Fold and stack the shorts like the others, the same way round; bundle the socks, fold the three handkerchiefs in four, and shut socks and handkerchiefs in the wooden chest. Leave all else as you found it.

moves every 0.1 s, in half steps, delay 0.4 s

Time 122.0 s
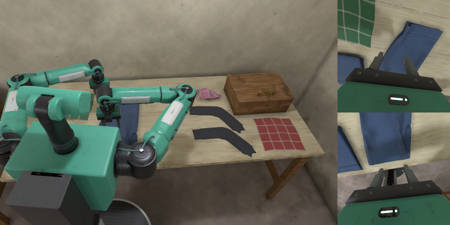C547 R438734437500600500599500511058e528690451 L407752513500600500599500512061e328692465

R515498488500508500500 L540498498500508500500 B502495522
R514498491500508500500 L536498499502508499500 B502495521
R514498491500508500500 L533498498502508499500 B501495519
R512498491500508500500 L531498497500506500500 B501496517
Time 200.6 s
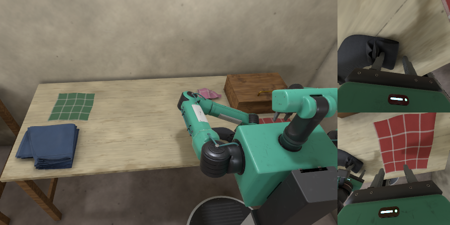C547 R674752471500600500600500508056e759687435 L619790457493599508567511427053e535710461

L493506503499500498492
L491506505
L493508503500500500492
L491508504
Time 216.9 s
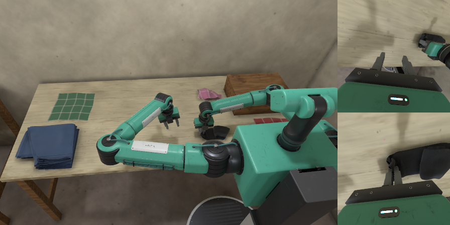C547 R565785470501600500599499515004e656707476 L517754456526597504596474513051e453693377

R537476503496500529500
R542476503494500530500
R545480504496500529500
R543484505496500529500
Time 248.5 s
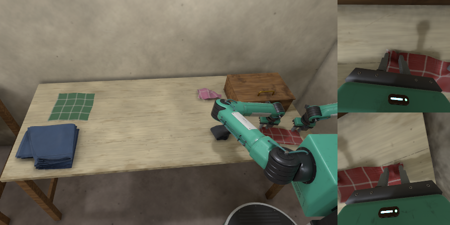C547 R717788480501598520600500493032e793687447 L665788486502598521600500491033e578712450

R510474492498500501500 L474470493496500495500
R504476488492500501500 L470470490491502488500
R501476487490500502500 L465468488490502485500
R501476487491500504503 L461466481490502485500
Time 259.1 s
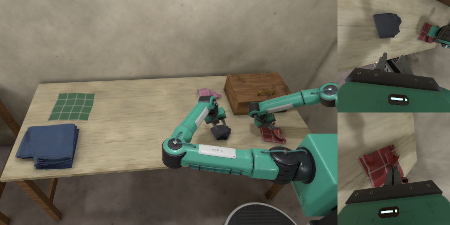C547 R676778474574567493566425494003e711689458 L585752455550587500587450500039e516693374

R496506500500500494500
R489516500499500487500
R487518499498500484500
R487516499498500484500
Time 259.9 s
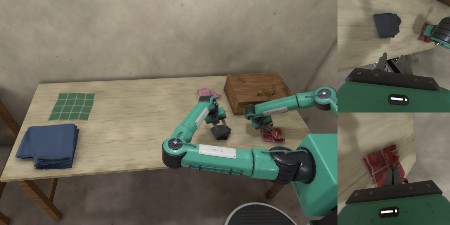C547 R674781475579561493561421495003e705694456 L585752455550587500587450500039e516693374

R499498498499498492508
R501498497501498497513
R499498498500500500500
R497498499501500502509
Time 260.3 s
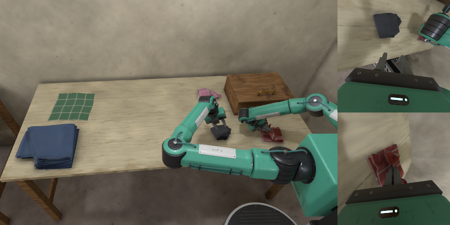C547 R671783475586550492550414495003e696702452 L585752455550587500587450500039e516693374

R487502499502500510500e503508501
R474504499501500519500e506510504
R467506502502500523500e503504501
R462504502502500523500e495500498
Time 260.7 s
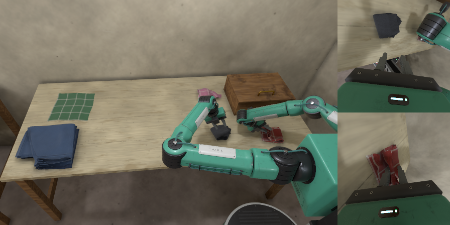C547 R671783475588547492547412496022e694704450 L585752455550587500587450500039e516693374

R456502504502500523500
R456498504502500523500
R460494502503500525500
R470492501503500525505
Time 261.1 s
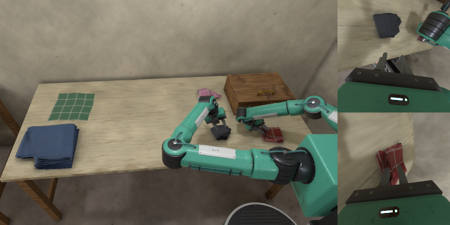C547 R666784475582557493556418495023e695704451 L585752455550586500586450500039e516694374

R483488500504500526500
R493484498503500529508
R497478499503500529500
R499474498503500529503
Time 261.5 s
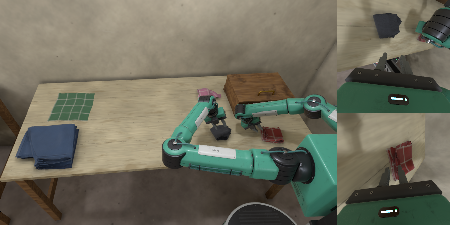C547 R655784476569572494571430494023e696701452 L585752455550586500586450500039e516694374

R500468500503500529500
R504464499503500529500
R507456497503500531500
R511452496503500531506
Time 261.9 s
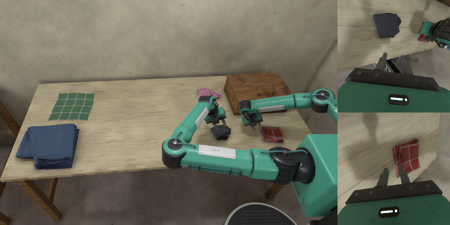C547 R653781477555583495583444493031e704695456 L585752455550586500586450500039e516694374

R516448496501502530500
R518448497502502527500
R514466497500500517500
hold
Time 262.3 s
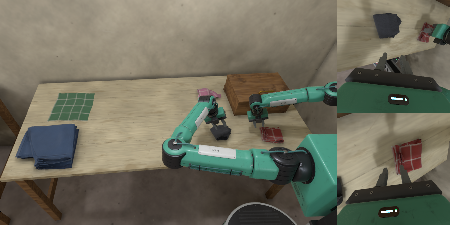C547 R653773477536593498593464492034e719687460 L585752455550586500586450500039e516694374

hold
hold
hold
B503504500
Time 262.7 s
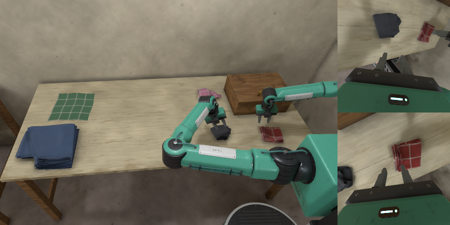C547 R656764476517598499598483491040e735681462 L585752455550587500587450500039e516694374

B507512502
B512521503
B516529504
B521536506
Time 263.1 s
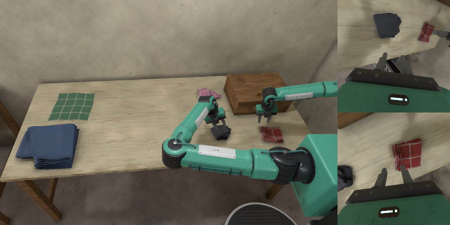C547 R656764476518598498598482491040e735682462 L585752455550586500586450500039e516694374

B525543507
B528549507
R502498499 B530553508
B532557509
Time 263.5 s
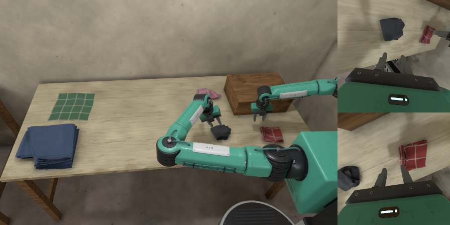C547 R645764481517598498598482492040e720682470 L574752460550587500587450500039e503694379

B534559509
B534560509
B534559509
B533557509
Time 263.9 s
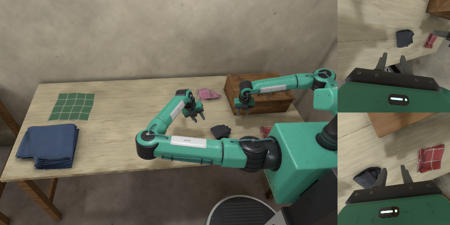C547 R619764492518598499598482495040e694682483 L549752469550587502586450503039e479694386

B531555509
B529551508
B526545507
B523539506
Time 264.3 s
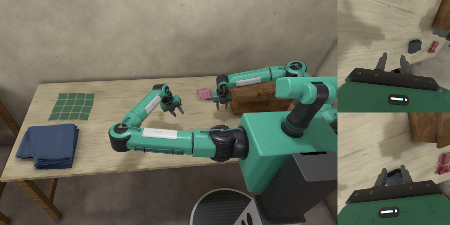C547 R592764503518598499598482497040e672682494 L523752479550586503586450505039e458694393

B518532505
B514524504
B509515502
B504507501
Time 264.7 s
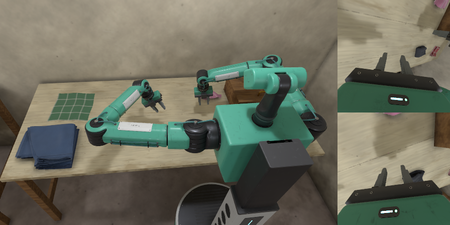C547 R563764514518598500598482500040e641681508 L494752487550586504586450507039e430694401

hold
hold
hold
hold
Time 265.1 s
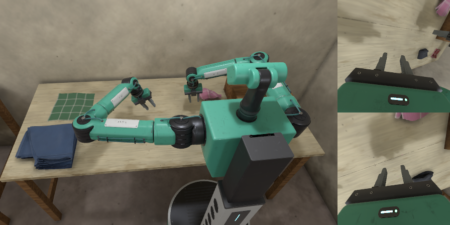C547 R553764518518598500598482500040e633681511 L484752491550586505586450508039e423694403

R529488493503498503500 L531504514504500505500
R560474488507496506500 L564508527508502510500
R575468489507496508500 L579506534509502514500
R572470487505498507500 L577508535509500514500
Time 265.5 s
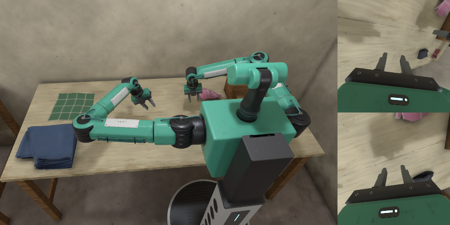C547 R553764518518598500598482501040e632682511 L484751490550587505586450508039e422694403

R568472487505498507500 L570510533509500512500
R564474488507496506500 L568512532509502512500
R564474488507496506500 L568510532511502511500
R565474490505496507500 L569510534511500511500e527510577
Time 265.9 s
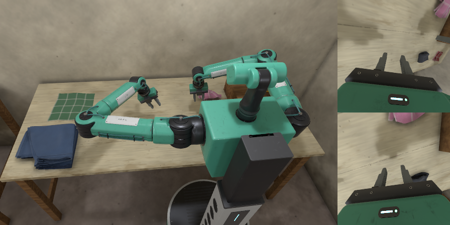C547 R562760516514599504599486502040e644677512 L494753496544589508589455505039e423696412

R564476493505496507500 L567512534509500512500
R562478495507498506500 L566512533509502512500
R561480496507498506500 L563512531509502512500
R559482497507496506500e569488474 L562512532509500514500
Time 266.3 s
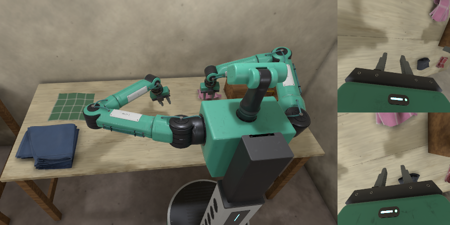C547 R576754514509599509599491504040e661673510 L509756503537592514593463501039e427700427

R558482501507496506500 L560512533511500513500
R555482505505496509500 L560512533511502511500
R553484505505494509500 L560512533508502510500
R552486506505492509500 L558512534507500508500
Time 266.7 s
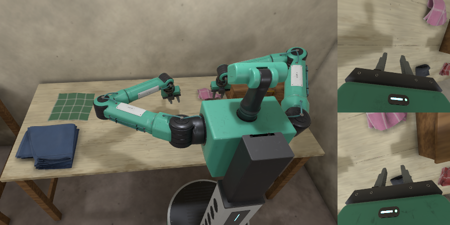C547 R590750513503599513600496506040e678670506 L523759511529594519596471498039e434702444

R552486506504492511500 L555514532507500508500
R550486507504492511500 L555516531507502508500e553506555
R549486505504490511500 L555514531509502507500
R547486506504490511500 L551514534509502507500
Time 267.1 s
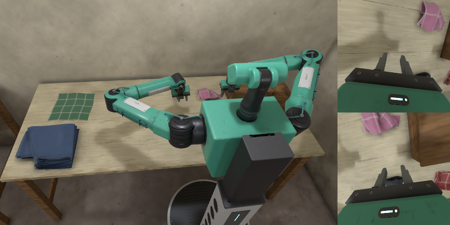C547 R602746514497598518600501510040e693669498 L535762519521594526598480496039e445705459

R547488506504492511500e559508447 L549516533507502508500
R545488506504492509500e554510450 L549516533507500506500
R545488504504492509500e551518448 L549516533507500506500
R543490505504492511500e546520448 L546518532507502508500
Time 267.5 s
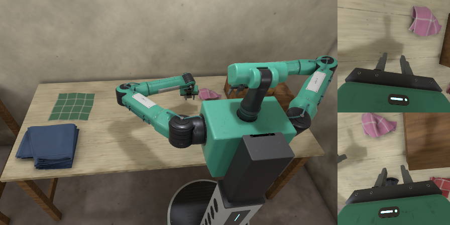C547 R612743516487597521598509517040e709672488 L547766526515594531599486494039e456707470

R543490505504490511500 L546518532509502507500
R541490506504490511500 L544516532509502507500
R539492507504492511500 L542518531507500508500
R536494505504492509500 L537516531507500506500
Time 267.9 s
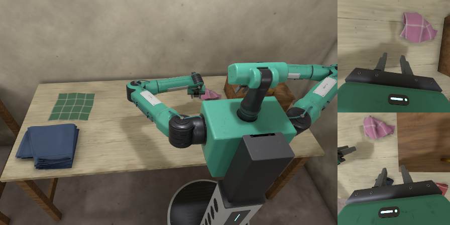C547 R622741518478595522596516523040e722674476 L558770534510593535599492493039e468709479

R522496502504494505500 L522510517
L506500504
R495496498500500500500 L497498499502500499500
hold
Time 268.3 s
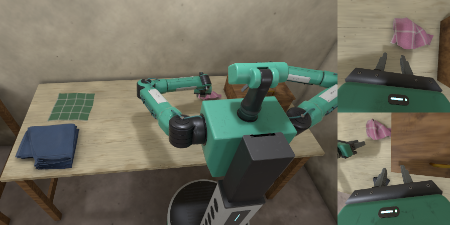C547 R632739519468592523592524530040e731679464 L568774542505591540600498491039e480711486

R499498498
hold
hold
R497498497 L499496496
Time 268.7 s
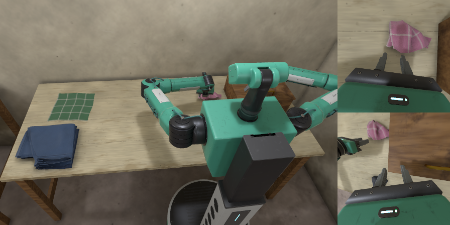C547 R635739520466591524591526533040e734680460 L571775545504591542600500491039e484712487

R494498496 L497496497
hold
hold
hold
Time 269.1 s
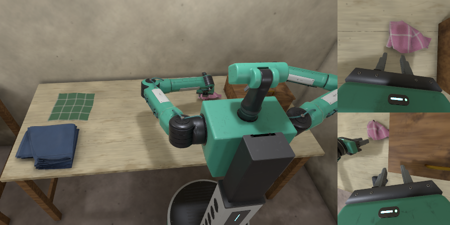C547 R635739520465591524591526533040e734680460 L571775545504591542600500491039e484712487

L481500501496500489500
L465502505489498476496
L457502506487496471500
L462502506487496471494
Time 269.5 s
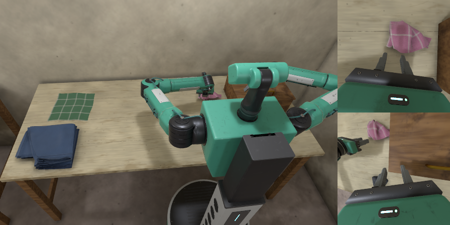C547 R634739520466591524591526533040e734680460 L571775544504591542600500491039e484712487

L466504507489498470500
L471504507489498470497
L472504506487496471500
L476506505487496471500
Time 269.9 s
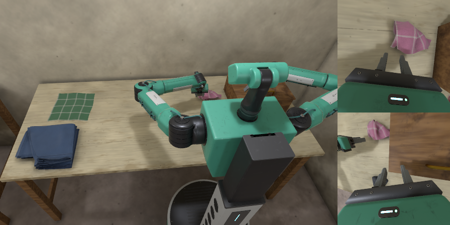C547 R634739520466591524591526533040e734680460 L563776546521592534598480494033e473715481

L481506507489496470500
L485506506489498470495
L490506506489498470500
L494506507489496470500
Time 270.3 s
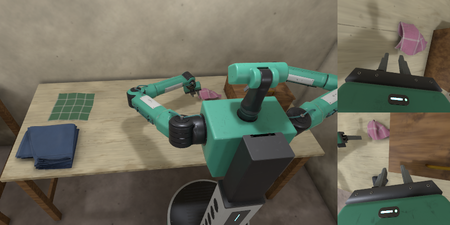C547 R634739520465591524591526533040e734680460 L558777547538589527592461499030e467718476

L500508506491498476500
L503512507494500479500
L504514509497502480500
L503518507497502480500
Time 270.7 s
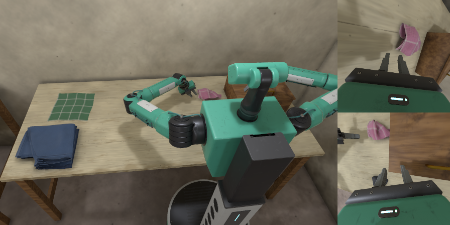C547 R634739520466591524591526533040e734680460 L556779549556580521581442505025e463724470

L504518505497500480500
L504518505497500480500
L504512505497500480500
L505508502497500480500
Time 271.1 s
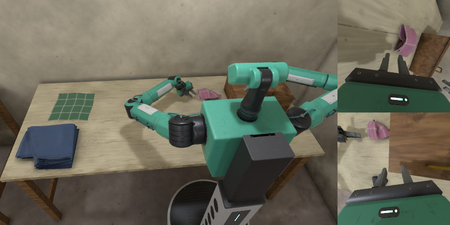C547 R634739520466591524591526533040e734680460 L556782552570570516570429508025e465733467

L506504500
L508502499500500496500
L515500499
L517500500
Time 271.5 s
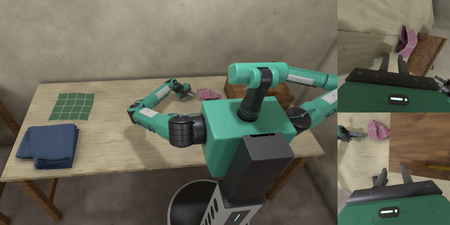C547 R634739520466591524591526533040e734680460 L557786553580559514558419510025e468740465

L518498502
L518498502
L513498499
hold
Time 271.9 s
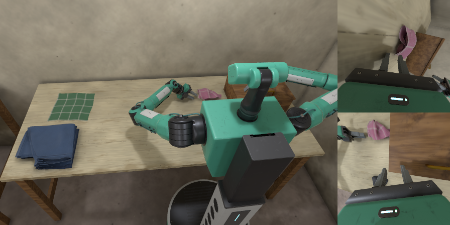C547 R634739520466591524591526533040e734680460 L560786553581557514556418510025e470741465

L499498498
hold
hold
L502498499
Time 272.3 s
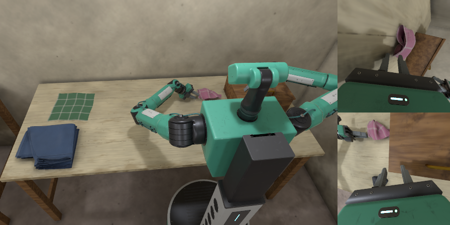C547 R634739520466591524591526533040e734680460 L563786554581557514556418510025e472741467

L506498500
L509498501
L509498501
L509498501
L509498501
L509498501
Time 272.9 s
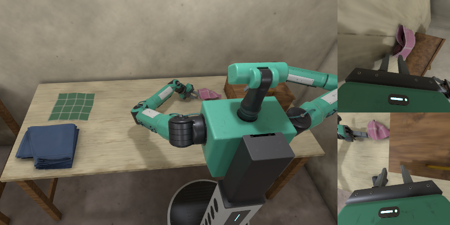C547 R634739520466591524591526533040e734680460 L564786554581557514556418510025e473741467

L509498501
hold
L501498497
L499498498500500500497
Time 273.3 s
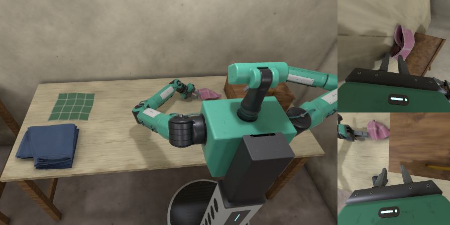C547 R634739520466591524591526533040e734680460 L566786555581557514556418510025e474741468

L499498498500500500508
hold
hold
hold
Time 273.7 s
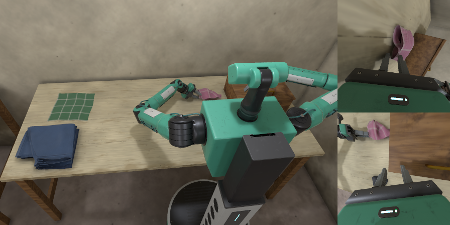C547 R634739520465591524591526533040e734680460 L567786555581557514556418510025e475741469

hold
L501496497500500500494
L502494499500500500490
L504494499
L502494499500500500495
L501494497
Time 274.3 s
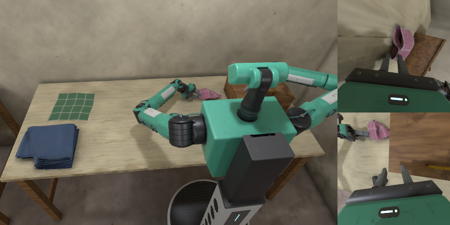C547 R634739520466591524591526533040e734680460 L567786555581557514557418510023e475741469

L501494497500500500495
hold
L499496498
L497496499
